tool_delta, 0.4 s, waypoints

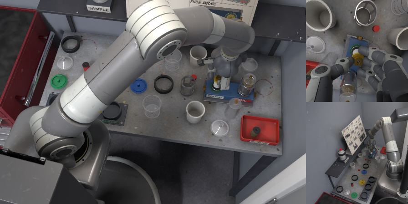R 238 1075 635, -1 100 7, -8 -7 99, 19, tips 0 -18 174, 30 11 175, 0 24 179, -30 11 175. Base. Camera 1199, -1 90 45, 100 1 0

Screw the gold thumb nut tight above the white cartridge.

R501501499501494597485t500513495i500500500m500484495r500500500 B500500500
